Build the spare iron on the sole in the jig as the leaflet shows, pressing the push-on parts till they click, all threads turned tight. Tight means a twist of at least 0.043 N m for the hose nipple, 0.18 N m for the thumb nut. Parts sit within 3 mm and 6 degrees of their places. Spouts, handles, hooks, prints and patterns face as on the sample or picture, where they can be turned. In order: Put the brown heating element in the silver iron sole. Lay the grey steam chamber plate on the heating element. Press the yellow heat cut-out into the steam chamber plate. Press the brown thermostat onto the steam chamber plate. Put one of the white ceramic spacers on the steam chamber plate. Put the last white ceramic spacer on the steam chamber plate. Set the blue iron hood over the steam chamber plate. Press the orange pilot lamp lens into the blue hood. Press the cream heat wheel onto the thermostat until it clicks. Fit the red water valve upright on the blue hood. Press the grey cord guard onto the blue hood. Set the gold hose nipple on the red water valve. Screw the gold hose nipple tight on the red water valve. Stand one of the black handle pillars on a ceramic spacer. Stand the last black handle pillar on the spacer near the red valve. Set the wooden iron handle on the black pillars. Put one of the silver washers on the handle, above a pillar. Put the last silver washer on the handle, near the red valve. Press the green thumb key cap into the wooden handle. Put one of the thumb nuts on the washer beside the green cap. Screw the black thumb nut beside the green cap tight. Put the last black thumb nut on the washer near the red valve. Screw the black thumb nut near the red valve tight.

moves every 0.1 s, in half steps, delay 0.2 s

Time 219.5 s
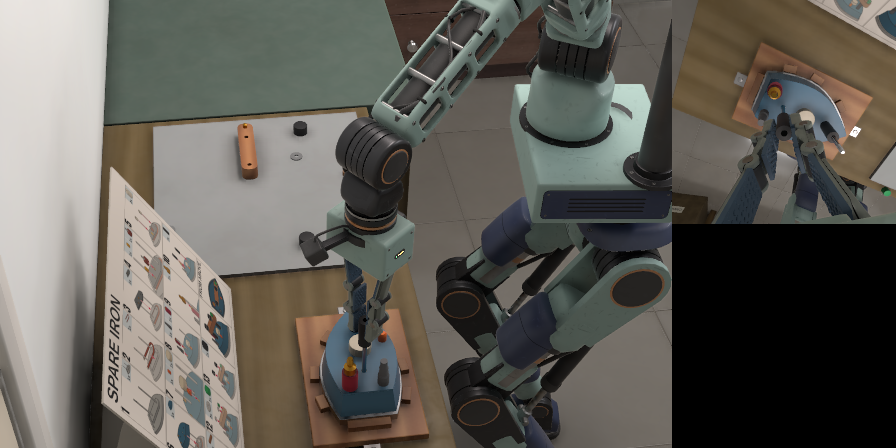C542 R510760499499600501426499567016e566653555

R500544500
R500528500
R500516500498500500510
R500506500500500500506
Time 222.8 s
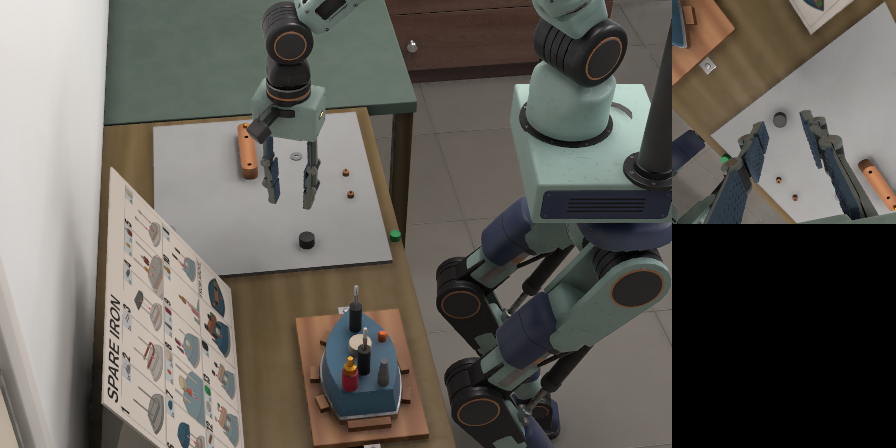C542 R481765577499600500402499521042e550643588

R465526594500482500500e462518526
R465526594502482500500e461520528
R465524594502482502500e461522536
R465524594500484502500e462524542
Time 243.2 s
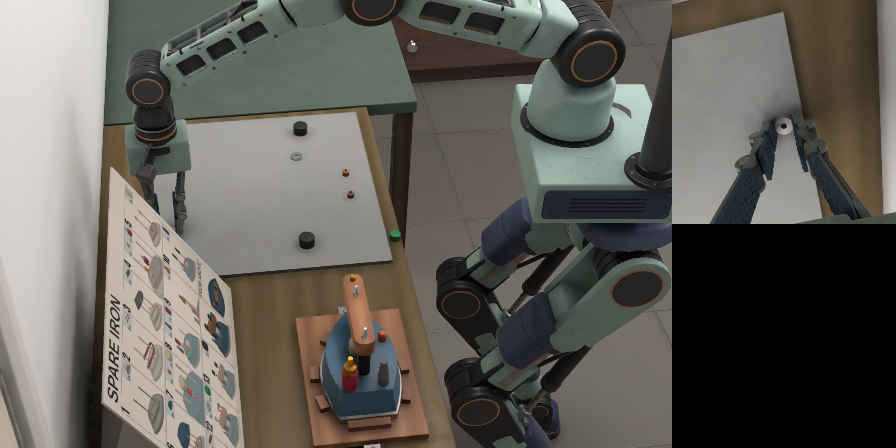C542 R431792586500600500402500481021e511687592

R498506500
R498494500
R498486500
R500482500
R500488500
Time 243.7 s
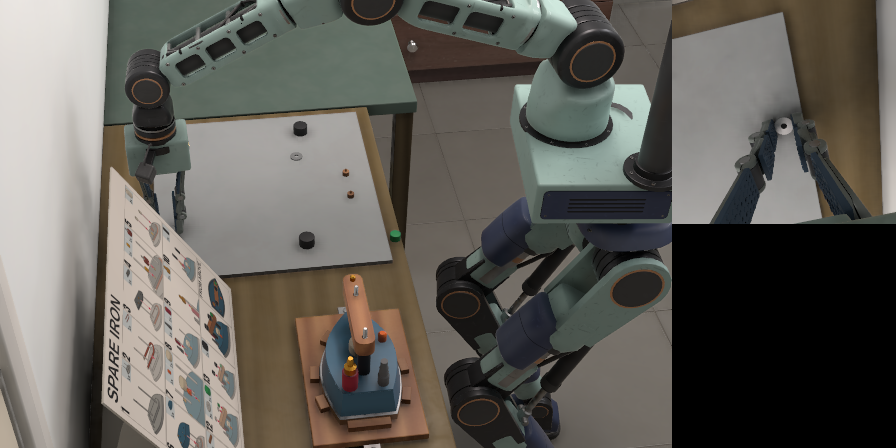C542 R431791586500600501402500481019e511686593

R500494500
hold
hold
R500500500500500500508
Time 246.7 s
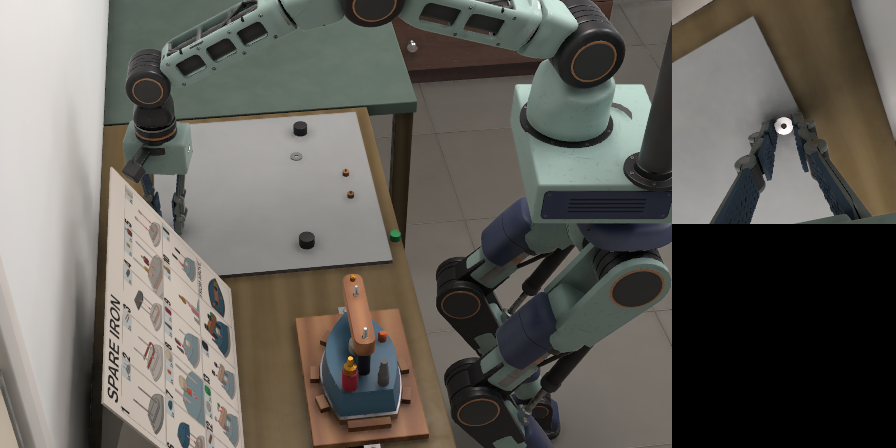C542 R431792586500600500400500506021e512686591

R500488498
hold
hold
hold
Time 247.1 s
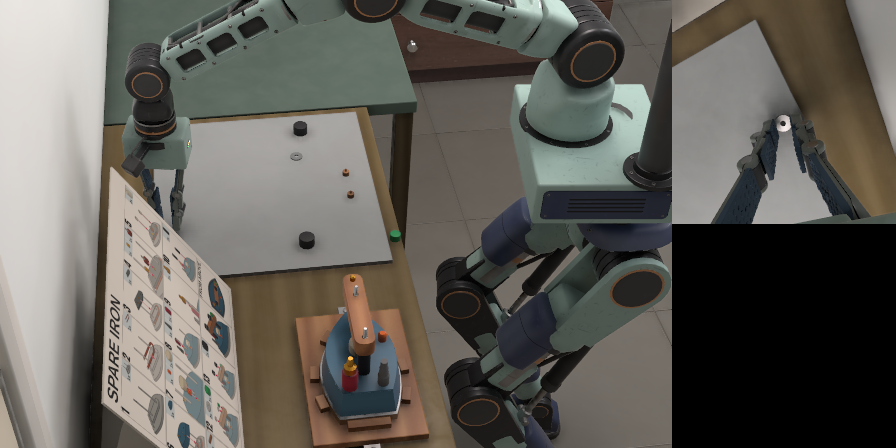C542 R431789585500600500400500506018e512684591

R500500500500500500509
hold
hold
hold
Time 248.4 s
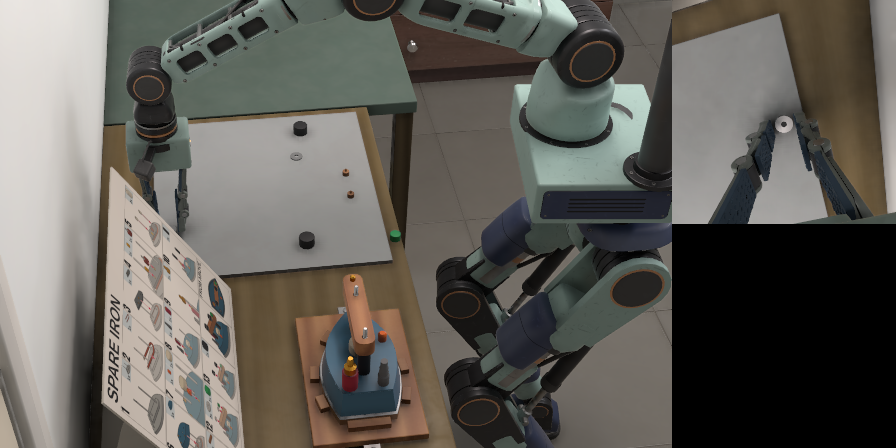C542 R432791586500600500401500483027e512685593

R500520500
R500522500
hold
R500522500500500500491
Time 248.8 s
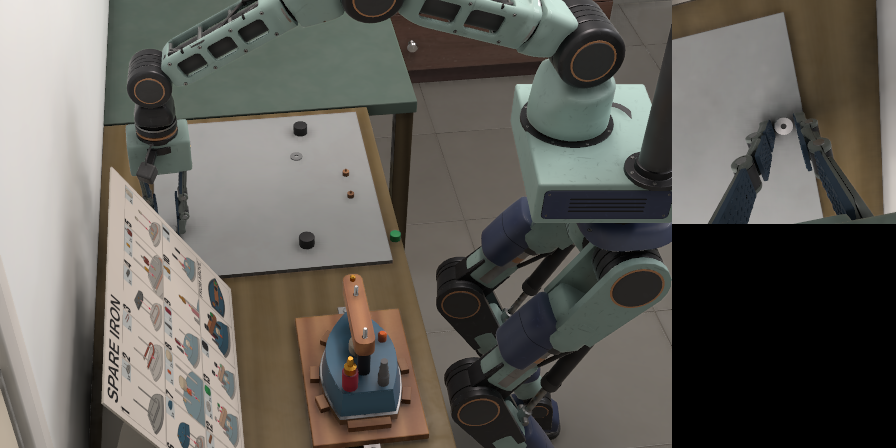C542 R432792585500600500402500481027e511686593

hold
hold
R500522500500500500494
hold
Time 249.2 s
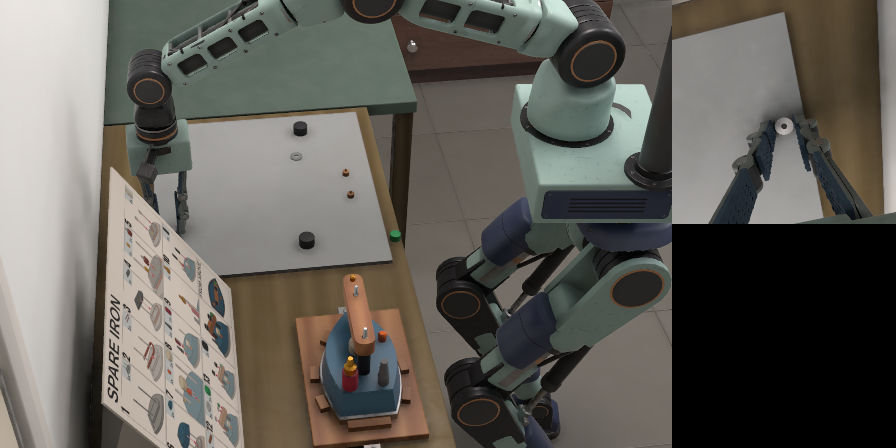C542 R432792586500600500402500481021e511686593

hold
R500520500
R500514500
R500506500
R500494500
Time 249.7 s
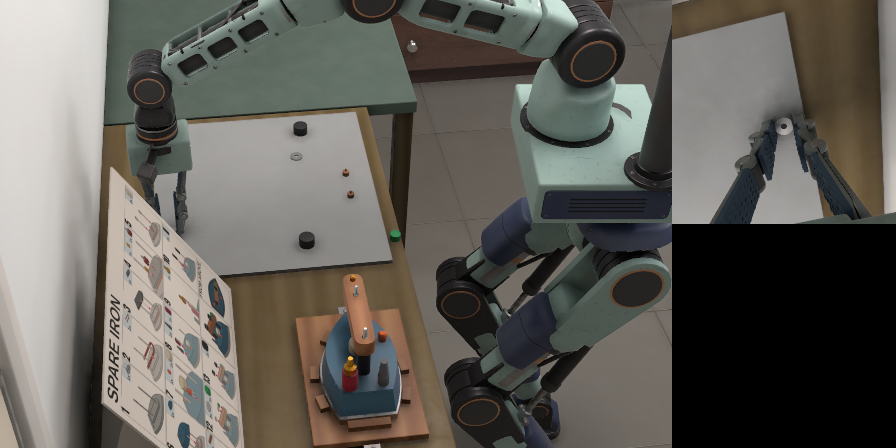C542 R432792586500600500402500481021e511686593

R500486500
R500482500
R500490500
hold
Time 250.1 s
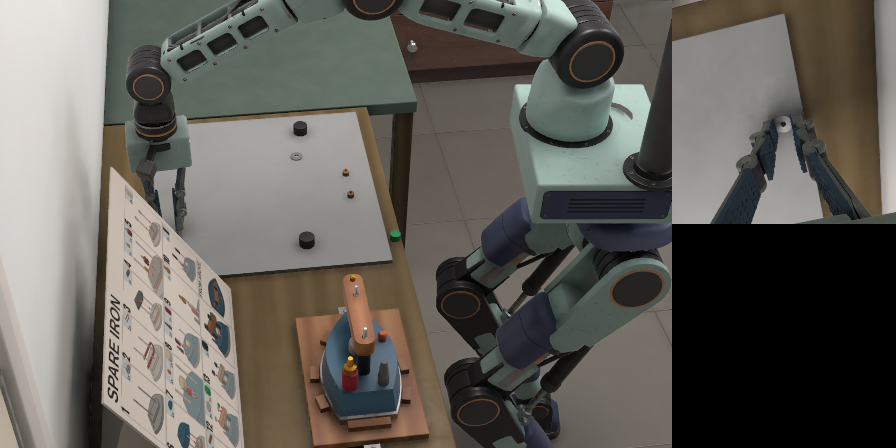C542 R432789586500600500402500481019e512684593

hold
hold
R500500500500500500507
hold
hold
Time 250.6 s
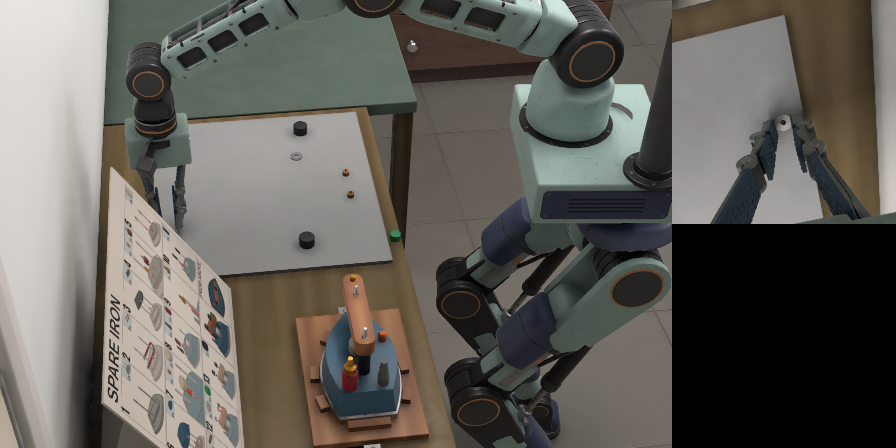C542 R432789586500600500402500481019e512684593

hold
hold
R500502500500504500500
R500502500500510500500
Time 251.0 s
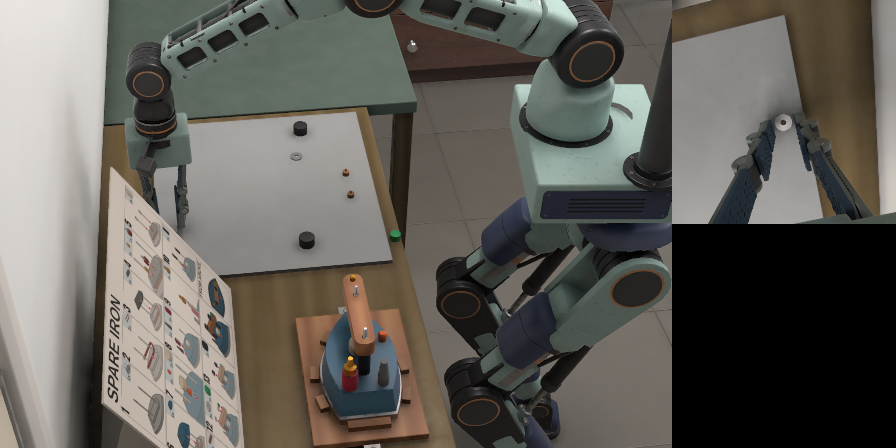C542 R432789586500600500402500481026e512684593

R500504500500518500500
R500506500500526500500
R502510500500528500500
R500512500500522500500
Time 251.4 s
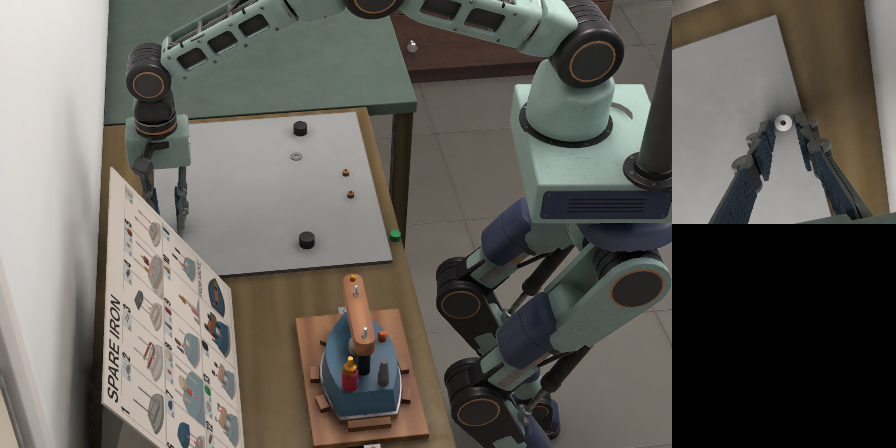C542 R432789586500600500400500494026e512684593

R500514500500514500500
R500516500
R500514500
R500516500
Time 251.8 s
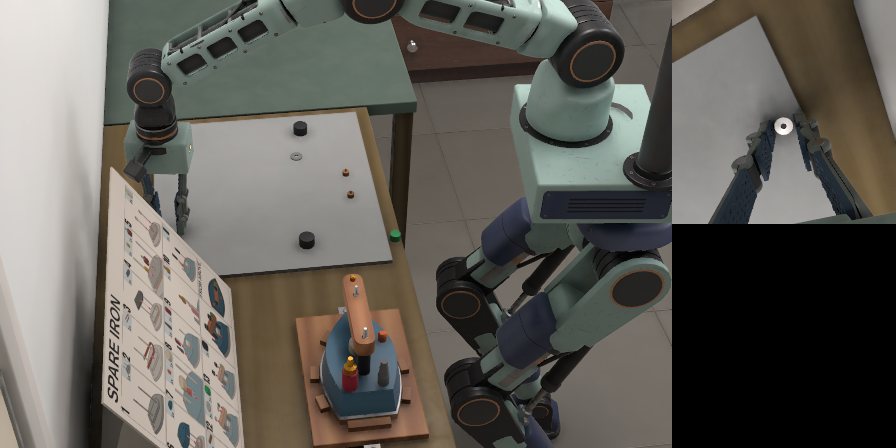C542 R432792586500600500400500506026e512685592

R500518500
R500518500500500500493
hold
R500518500500500500492
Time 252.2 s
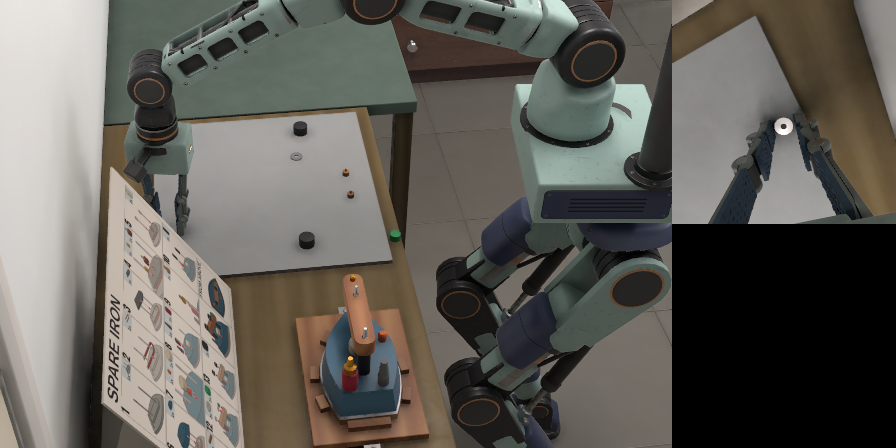C542 R432792586500600500400500506026e511686592

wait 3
R500516500
R500514500
R500512500
R500508500
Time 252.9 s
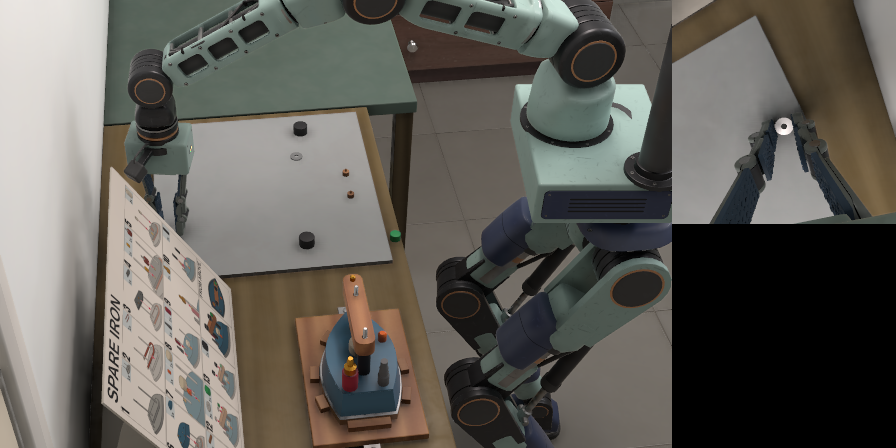C542 R432792586500600500400500506021e512686592

R500504500
R500502500
R500496500
R498492500
R498488500
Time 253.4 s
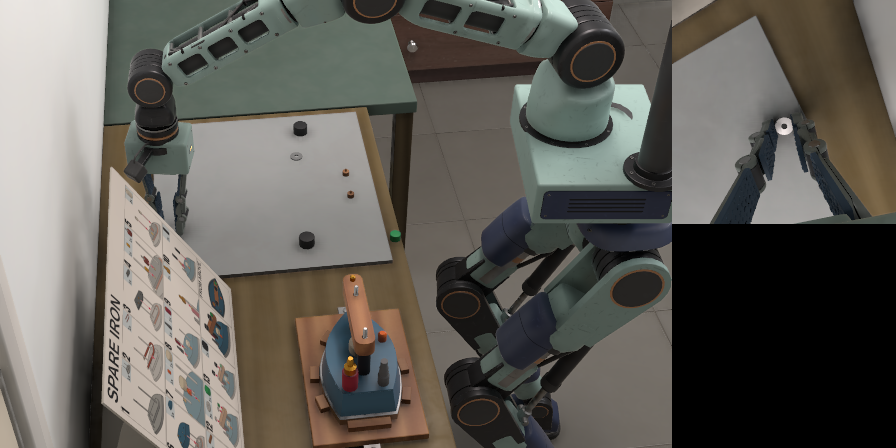C542 R432791586500600500400500506019e512685592

R500484500
hold
hold
hold
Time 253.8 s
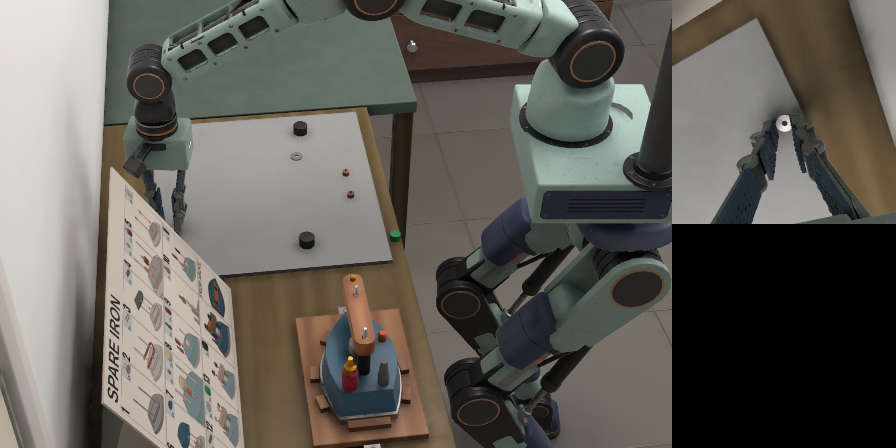C542 R432789586500600500400500506018e512684592

R500500500500500500508
hold
hold
hold
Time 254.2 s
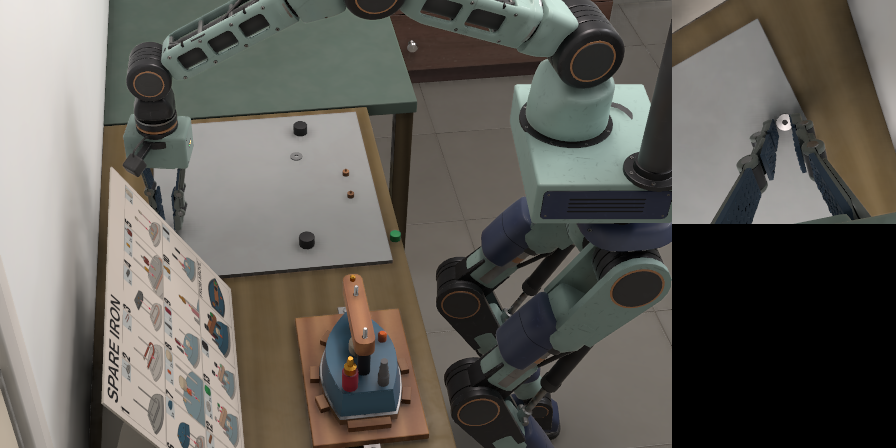C542 R432789586500600500400500506023e512684592

hold
R500502500500494500500
R498506500500488500500
R498512500500486500500
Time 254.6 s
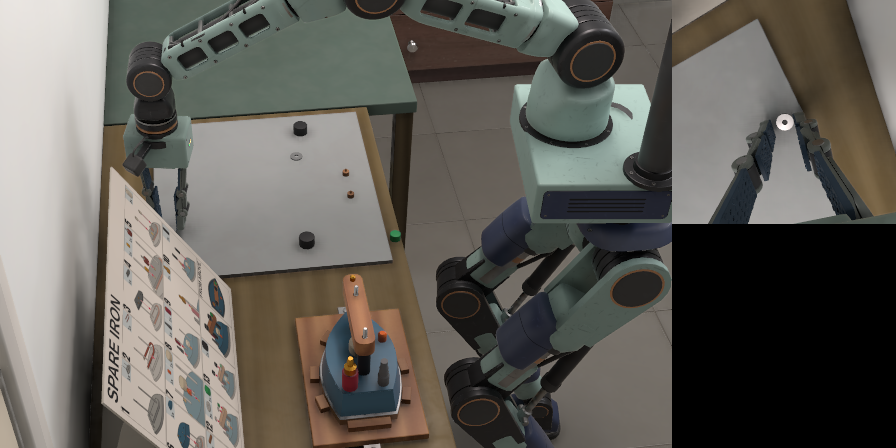C542 R432789586500600500400500504026e512684592

R498518500500484500500
R498520500500488500500
R500520500
R500522500
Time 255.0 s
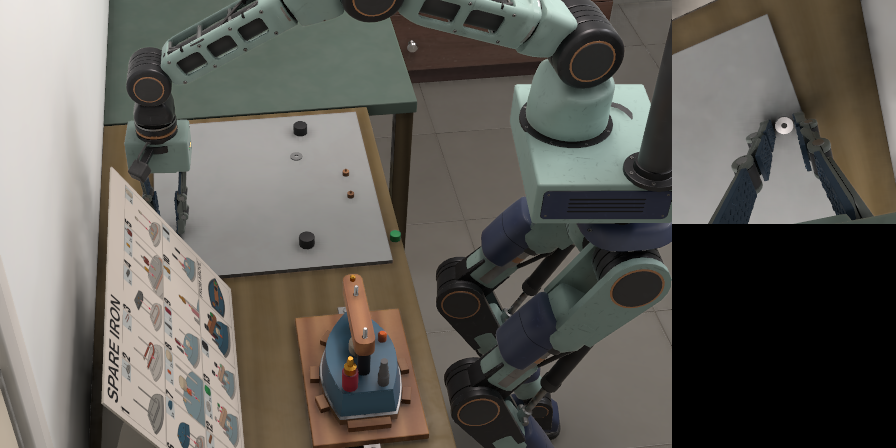C542 R432792586500600500400500494026e511686593

R500526500
R500528500
R500528500500500500490
R500528500500500500490
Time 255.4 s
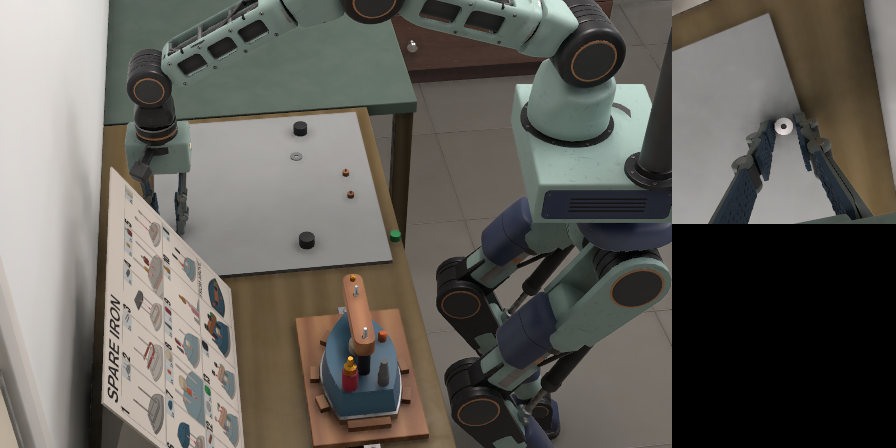C542 R432792586500600500400500493026e511686593

R500528500500500500490
R500528500500500500492
R500528500500500500497
hold
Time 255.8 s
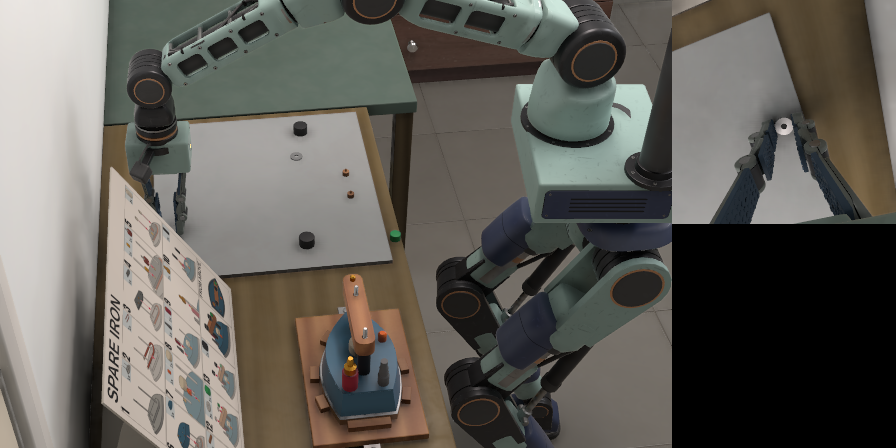C542 R432792586500600500400500493021e511686593

hold
R500524500
R500516500
R500506500
R500494500
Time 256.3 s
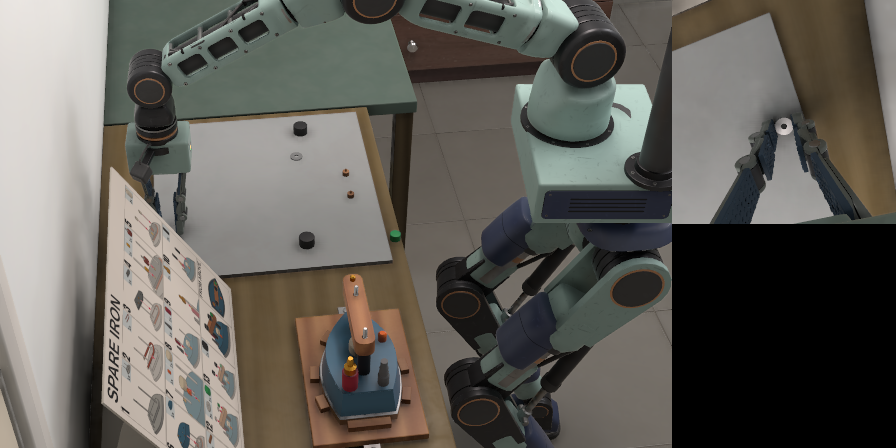C542 R432792586500600500400500493021e511686593

R500486500
R500480500
R500490500
hold
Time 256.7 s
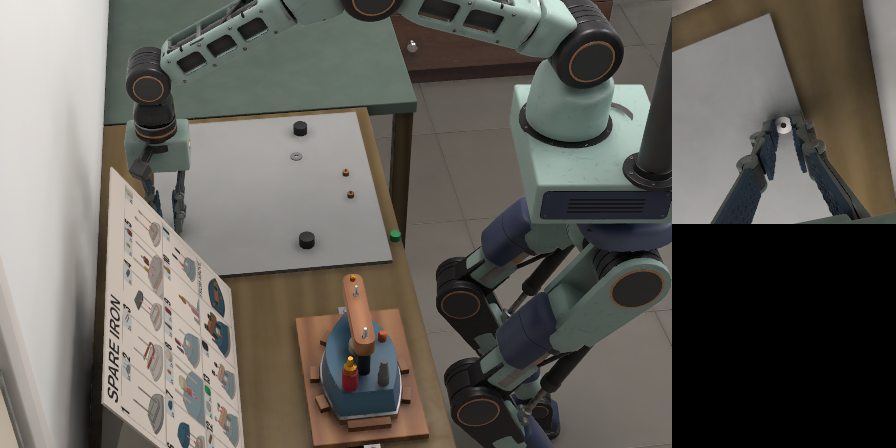C542 R432790586500600500400500493018e512684593

hold
R500500500500500500510
hold
hold
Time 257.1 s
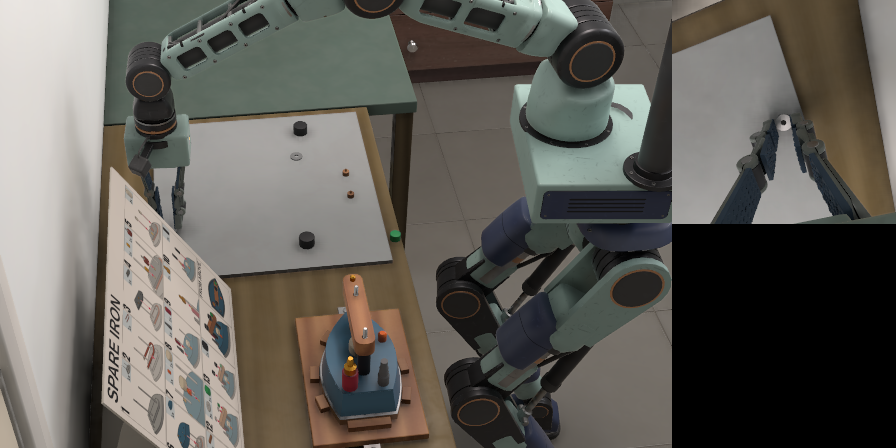C542 R432789586500600500400500493019e512684593

hold
hold
R500502500500498500500
R500506500500494500500
R500510500500492500500
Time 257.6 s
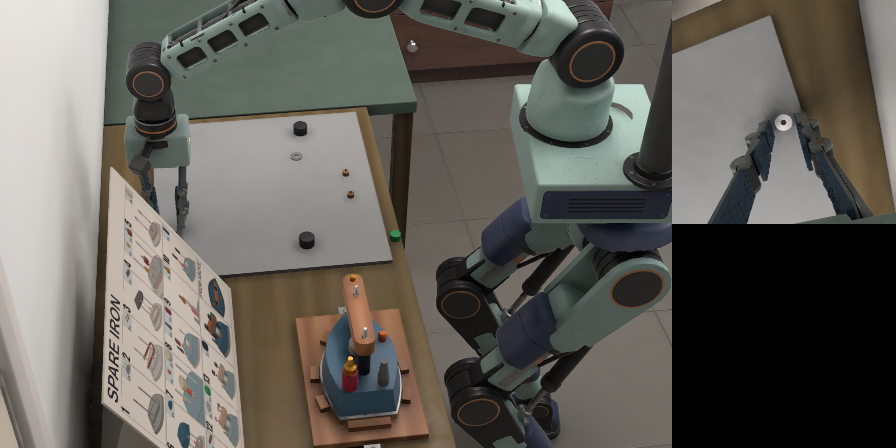C542 R432789586500600500400500493028e512684593

R500512500500490500500
R500512500500492500500
R500508500
R496504500
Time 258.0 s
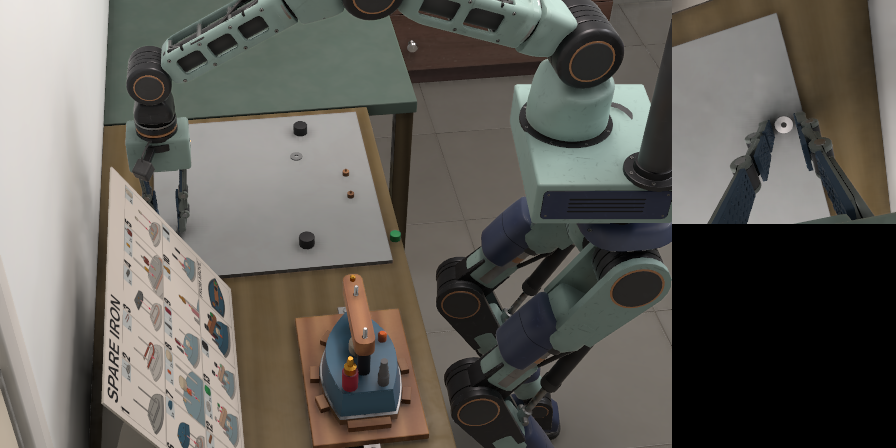C542 R432791586500600500401500486028e511685594

R490502499
R482502498
R478502496
R476502496
